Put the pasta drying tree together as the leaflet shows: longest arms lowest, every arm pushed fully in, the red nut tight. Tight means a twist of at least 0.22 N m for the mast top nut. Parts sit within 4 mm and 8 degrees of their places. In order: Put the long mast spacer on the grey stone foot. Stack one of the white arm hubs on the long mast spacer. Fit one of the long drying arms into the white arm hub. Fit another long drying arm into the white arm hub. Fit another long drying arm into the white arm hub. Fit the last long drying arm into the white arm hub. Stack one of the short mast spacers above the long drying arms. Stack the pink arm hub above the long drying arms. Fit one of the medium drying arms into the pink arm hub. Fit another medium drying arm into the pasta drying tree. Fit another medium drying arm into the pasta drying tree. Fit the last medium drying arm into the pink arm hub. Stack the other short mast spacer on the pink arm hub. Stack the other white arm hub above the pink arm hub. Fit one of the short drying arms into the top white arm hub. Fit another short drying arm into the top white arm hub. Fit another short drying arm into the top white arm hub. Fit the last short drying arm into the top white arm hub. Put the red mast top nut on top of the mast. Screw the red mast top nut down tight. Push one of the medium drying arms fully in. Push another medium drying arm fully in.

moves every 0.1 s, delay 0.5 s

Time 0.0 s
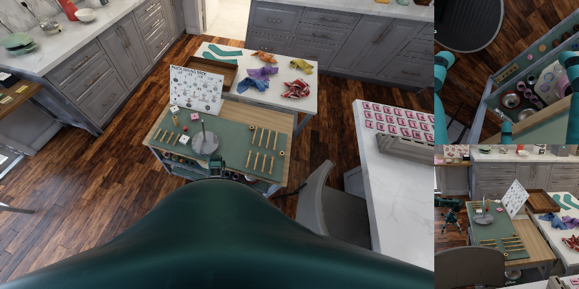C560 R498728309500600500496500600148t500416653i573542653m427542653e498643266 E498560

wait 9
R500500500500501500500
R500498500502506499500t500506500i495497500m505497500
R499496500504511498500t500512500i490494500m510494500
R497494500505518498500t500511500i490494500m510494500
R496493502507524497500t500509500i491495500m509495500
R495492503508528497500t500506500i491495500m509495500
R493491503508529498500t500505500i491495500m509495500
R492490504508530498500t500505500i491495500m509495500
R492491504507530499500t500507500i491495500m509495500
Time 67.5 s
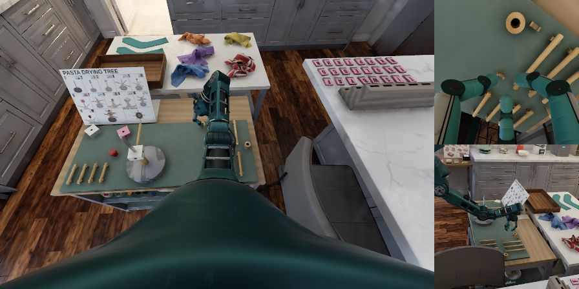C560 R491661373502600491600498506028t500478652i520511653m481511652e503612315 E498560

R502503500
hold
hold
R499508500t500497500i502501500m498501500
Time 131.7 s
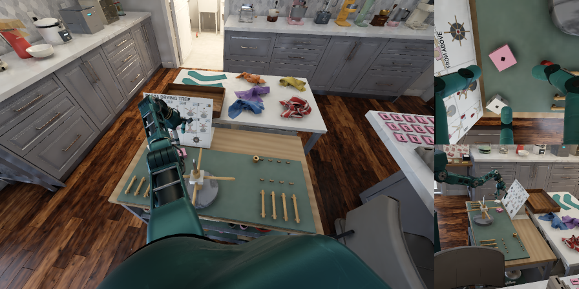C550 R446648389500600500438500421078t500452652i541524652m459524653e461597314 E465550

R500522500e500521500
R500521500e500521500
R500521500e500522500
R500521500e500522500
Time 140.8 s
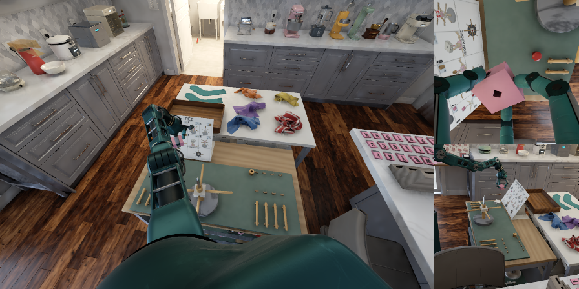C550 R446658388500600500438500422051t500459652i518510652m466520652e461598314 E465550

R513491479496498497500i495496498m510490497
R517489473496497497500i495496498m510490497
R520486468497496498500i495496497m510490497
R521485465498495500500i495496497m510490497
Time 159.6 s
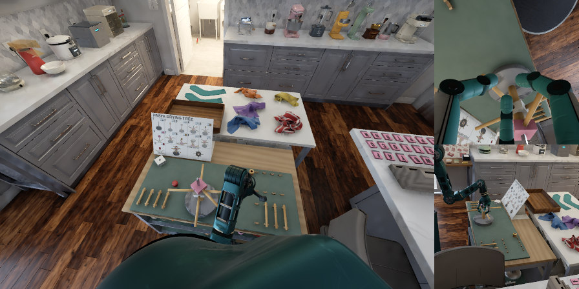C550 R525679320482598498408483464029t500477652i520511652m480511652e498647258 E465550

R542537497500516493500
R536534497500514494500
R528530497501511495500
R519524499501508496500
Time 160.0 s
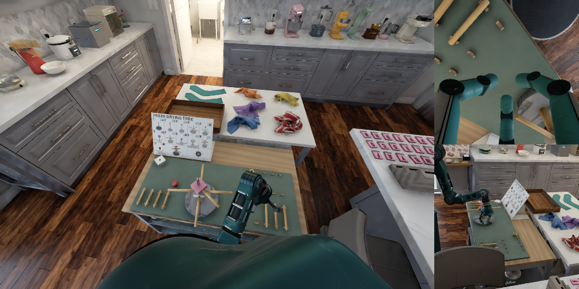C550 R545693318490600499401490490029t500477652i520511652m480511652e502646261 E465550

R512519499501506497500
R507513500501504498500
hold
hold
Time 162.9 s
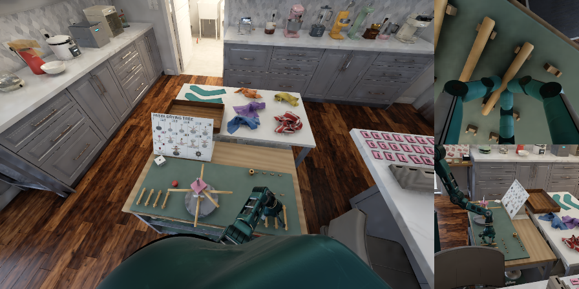C550 R564724317500600500401500516007t500482651i507504648m492505648e512641270 E465550

R497477504504512499500
R494479507507521499500
R491479512509526500500
R487480516511529500500
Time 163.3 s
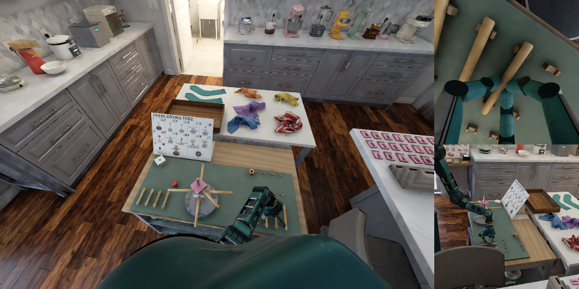C550 R564721316500600500401500516007t500482652i507504648m493504648e511642268 E465550

R484481521512529500500
R481482523513528501500
R478482526513527501500
R476483528513526502500
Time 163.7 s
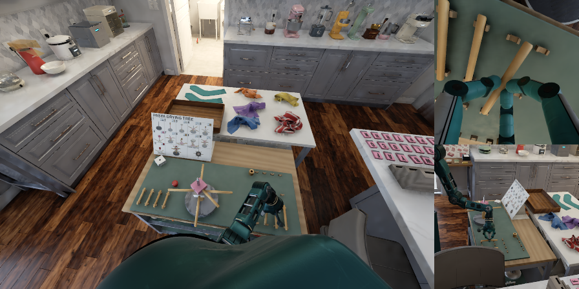C550 R562712320502600509409498541007t500482652i507504648m493504648e509643267 E465550

R474484530513525502500
R473485531513525503500
R471486531512524503500
R470486532512523504500
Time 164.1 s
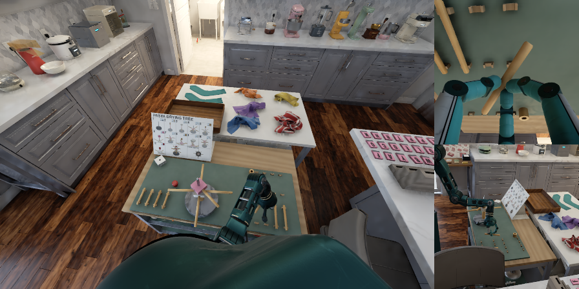C550 R555704329509596525432488572007t500482652i507504648m493504648e507643269 E465550

R468486532511523504500
R467485532511523505500
R466485531510523506500
R464485530510522506500
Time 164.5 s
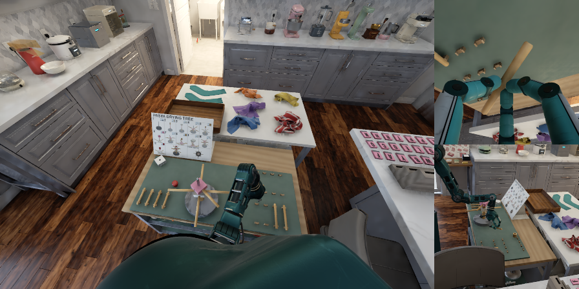C550 R545699341516592536458473587007t500482652i507504648m493504648e505642273 E465550

R462485530509521506500
R459486528509521506500
R456486526509521505500
R453487522510519504500
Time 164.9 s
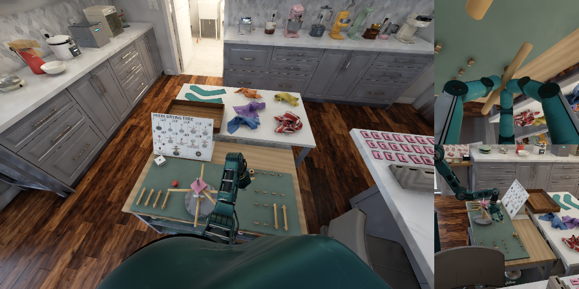C550 R532692354525587543490458590007t500482652i507504648m493504648e501639280 E465550

R449488519511518502500
R445490512512516500500
R441491506513513498500
R440493496513509496500
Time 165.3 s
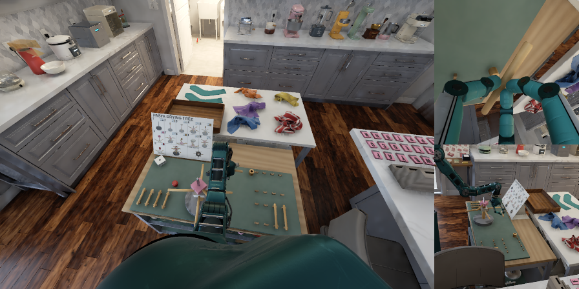C550 R513686367533583545524446581007t500482652i507504648m493504648e495634289 E465550

R440495485514506493500
R444498476514504492500
R450500469513503493500
R460500469511503494500
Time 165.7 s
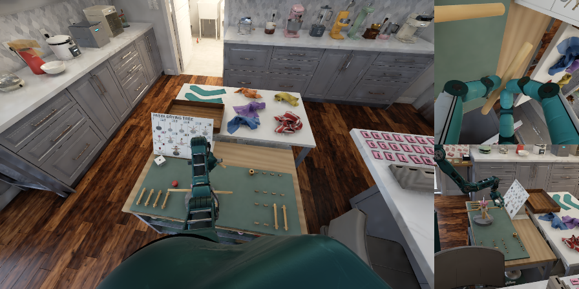C550 R494682373543576549540436565007t500482652i507504648m493504648e487632291 E465550

R471500472508503496500
R481500478505504498500
R488500483503503499500
R493501489502502499500
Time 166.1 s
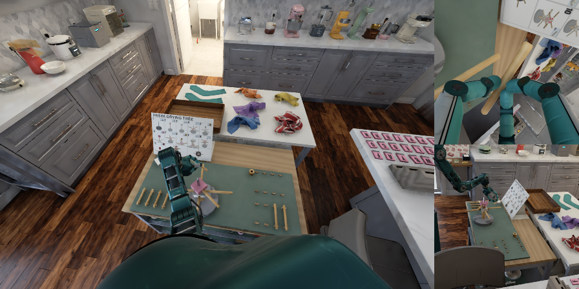C550 R469679365555559559537419546007t500482652i507504648m493504648e473637280 E465550

R497500495
hold
hold
R500500500
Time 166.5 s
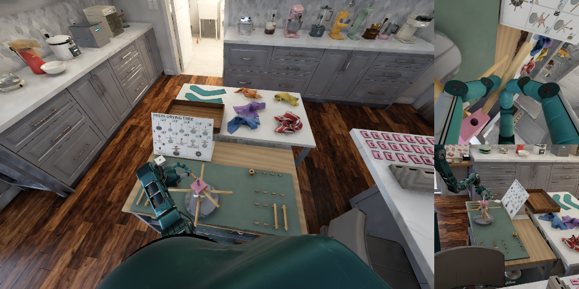C550 R459679355560551561536414537007t500482652i507504648m493504648e469639273 E465550

R501500499
R502500498500501500500
R503500497501502500500
R504499497
R503499497
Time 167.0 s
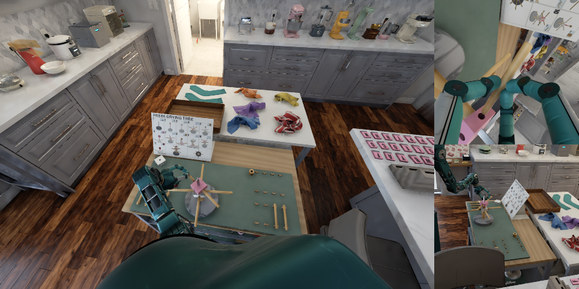C550 R458679354561550561535414536007t500482652i507504648m493504648e469639272 E465550

R503500497
R503501497
R503500497
R503500497
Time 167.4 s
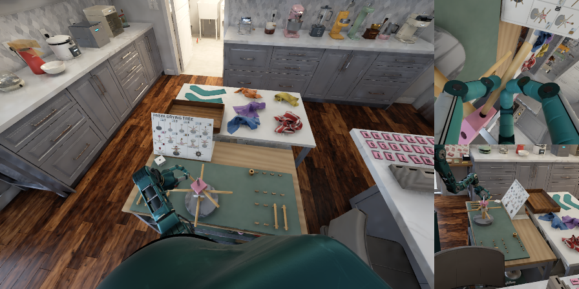C550 R459679353562550560536413535007t500482652i507504648m493504648e469640271 E465550

R503500496
R504500496
R504500496
R503500496499499499500
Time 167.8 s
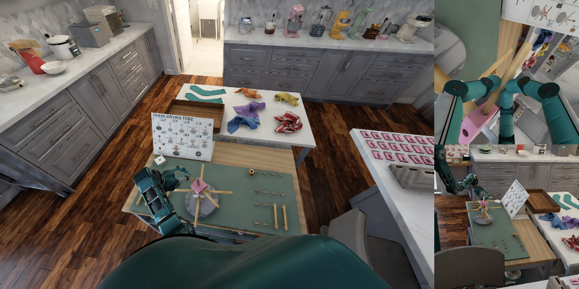C550 R461679351562550560536413535007t500482652i507504648m493504648e471641270 E465550

R503501496498499498500
R503501496
R503501496499500498500
R502501497499500499500
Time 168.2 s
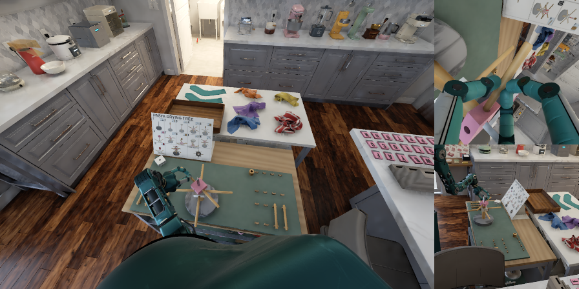C550 R462679350562550560536413535007t500482652i507504648m493504648e471641269 E465550

hold
hold
hold
R501501499t500513494i492495494m508495495
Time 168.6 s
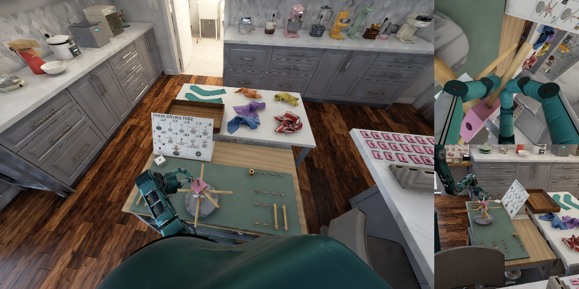C550 R463679348563550560534413537006t500482652i507504648m493504648e472642268 E465550

R501501500t500506497i500500499m500500499
R500501500t500498500i509505503m491505503
Rt500496501i512507504m488507504
R498500500t500495501i513508504m487507504
R496499499i507504503m493504503
R490494495t500499500i503502501m498501501
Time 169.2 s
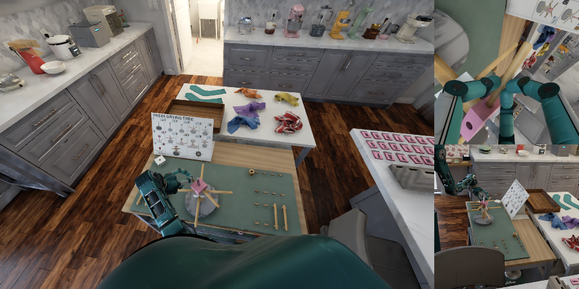C550 R463680348563550560533413537006t500482652i507504648m493504648e472642268 E465550

R484489489500499500500
R481485483500493499500i499500500
R482484478500486497500
R491484474501479495500
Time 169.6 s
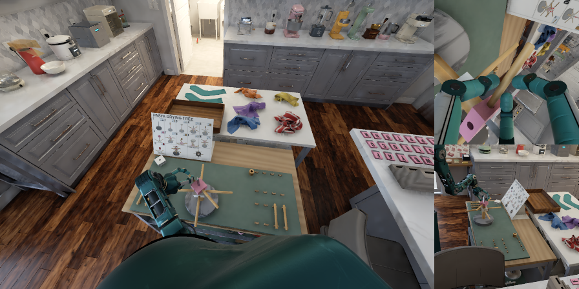C550 R463680348563550560534413537027t500478652i519511652m481511652e472642268 E465550

R501484471501473494500
R514486469499471492500
R523487469498472490500
R531489471497474488500
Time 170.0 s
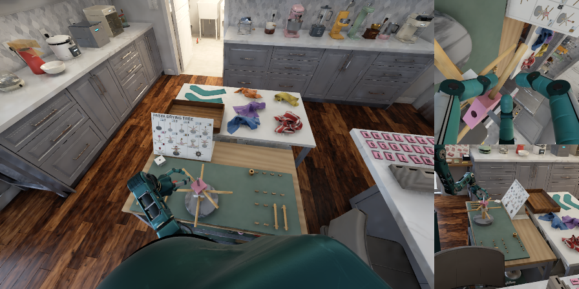C550 R456675343559550564530413539029t500477652i520512653m480511653e472643263 E465550

R536491475496476487500
R540494481494480486500
R543496486492482486500
R544498490491485486500
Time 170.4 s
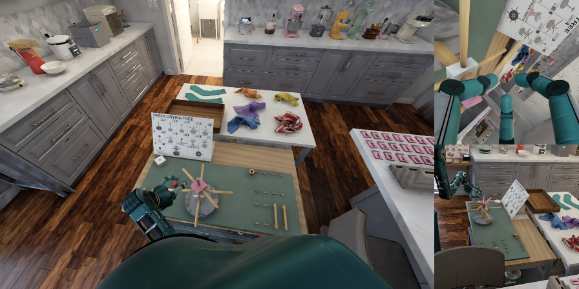C550 R457669332536546582506412547029t500478652i520511653m480511653e485648248 E465550

R545500493490488485500
R546502496489490485500
R547505497487492486500
R548508498485493488500
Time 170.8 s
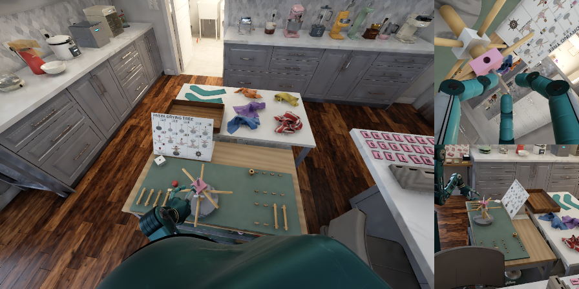C550 R472665322516547587474417550029t500478652i520511653m480511653e499648233 E465550

R549511500485494489500
R550514501484494490500
R550516500483493491500
R550518500482492492500
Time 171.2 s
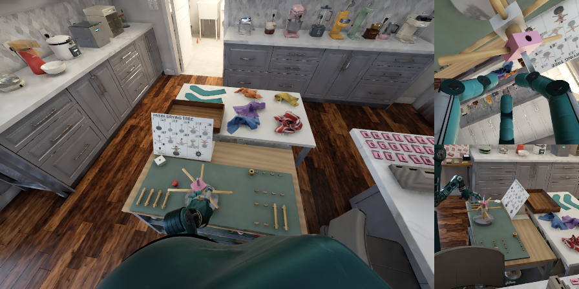C550 R491666319511558581450433554029t500478652i520511653m480511653e497647226 E465550

R551520500482491492500
R552522501482489493500
R552523501481487495500
R552525501481486496500
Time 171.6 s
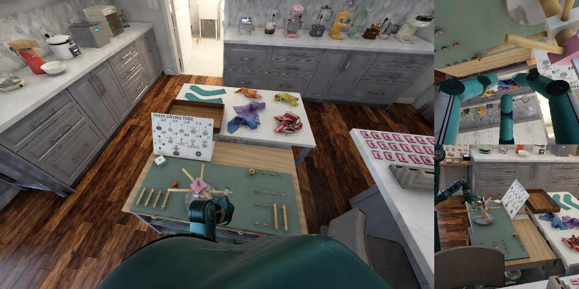C550 R511671318512573568435454561029t500478652i520511653m480511653e491648231 E465550

R553525500481486496500
R553526500481484497500
R552526500481483498500
R550525500483483499500
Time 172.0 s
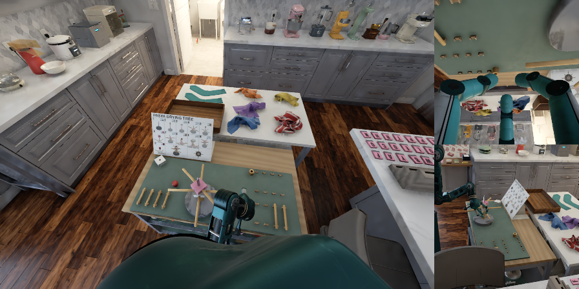C550 R532680317511586549423476559029t500478652i520511653m480511653e492649243 E465550

R547523500485483500500
R540520500487485500500
R532516501490488500500
R523511501494491500500
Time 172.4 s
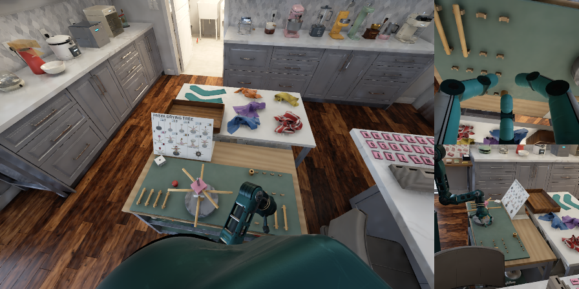C550 R553691316505596526411493544029t500478652i520511653m480511653e501647256 E465550

R517508500496493500500
R509504500498496500500
hold
hold
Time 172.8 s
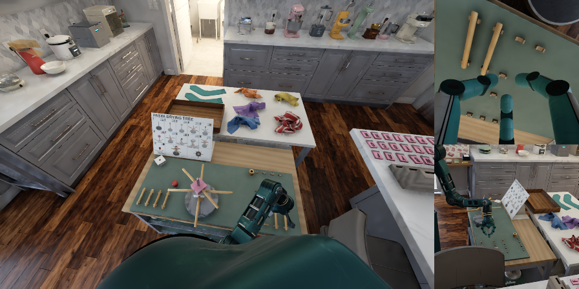C550 R571700315501600506403499524029t500478652i520511653m480511653e512643266 E465550

hold
R499501500
R499506500e500505500
R500513500e500513500
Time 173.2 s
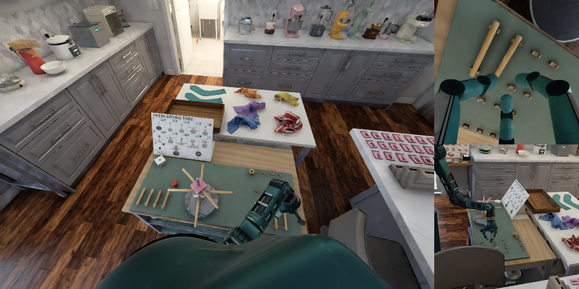C550 R577703314500600500401500516029t500478652i520511653m480511653e516641268 E465550

R500520500e500520501
R500522500e500522501
R500518500e500520500
R500510500e500512500
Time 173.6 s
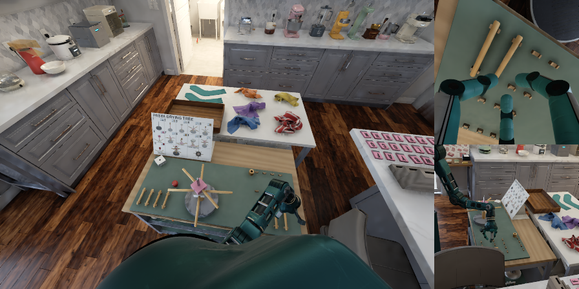C550 R577703314500600501401500516029t500478652i520511653m480511653e515641268 E465550

hold
R500500500
hold
hold
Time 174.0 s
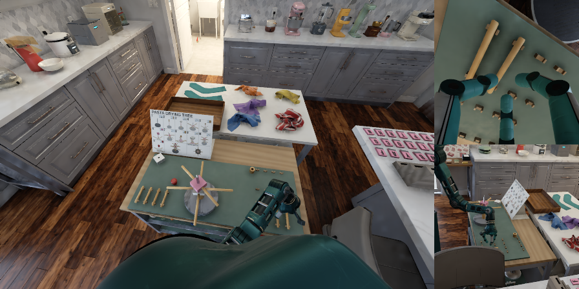C550 R577703314500600501401500516029t500478652i520511653m480511653e515641268 E465550

R500508500t500496500i503502500m497502500
R500516500499500500500t500494500i505503500m495503500
R500521500m495503500
R500520501t500497500
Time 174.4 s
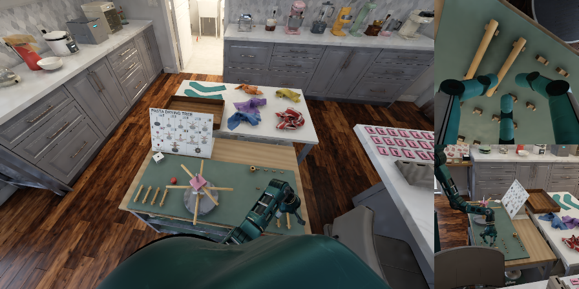C550 R577703315500600501401500516029t500478652i520511653m480511653e515641268 E465550

R500518500
R499514500
R499508500
R500503500
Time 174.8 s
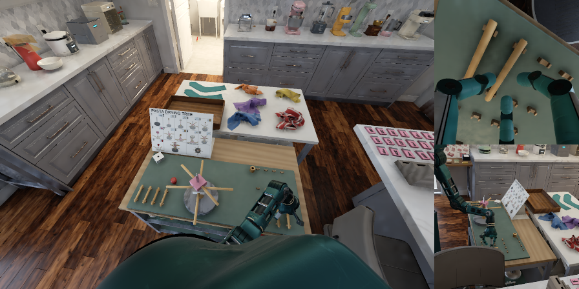C550 R577708315500600500401500516038t500472652i523513653m477513653e516640269 E465550

hold
hold
hold
hold
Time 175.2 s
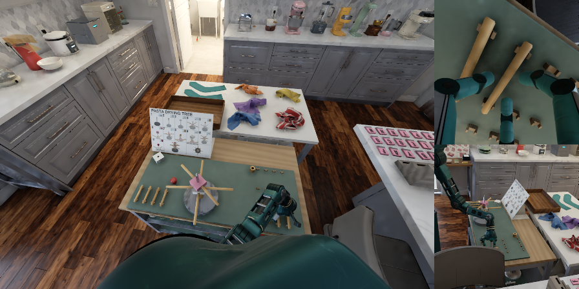C550 R577714315500600500401500516040t500471652i524514653m475514653e517640270 E465550

Rt500505500i494497500m505497500
Rt500511500i489494500m510494500
Rt500512500m511494500
Rt500503499i495497498m504498498
Rt500507497i489494495m510494495
Rt500512494i484491490m515491491
Rt500516493i481489489m518489490
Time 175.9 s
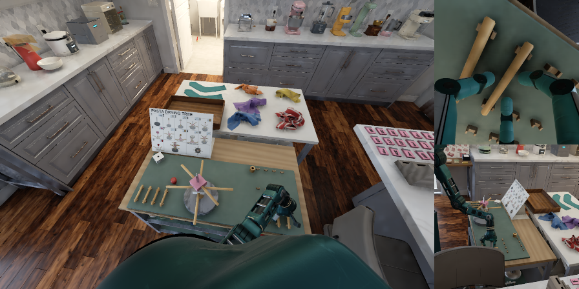C550 R577714315500600500401500516031t500476653i520512653m479512653e517640270 E465550

Rt500516492i486492491m513493492
Ri489493493m511494494
hold
R500494500
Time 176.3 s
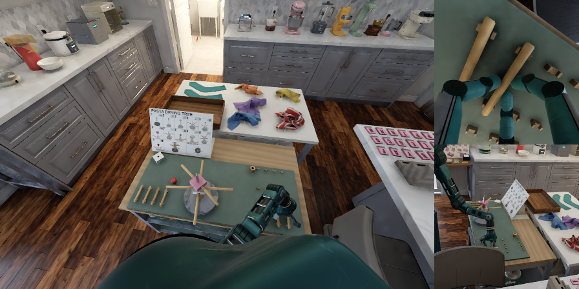C550 R577714315500600500401500516011t500482652i510506650m489506649e517640270 E465550

R500484500
R496474498501499501500
R488469494502499503500
R477468488503499505500
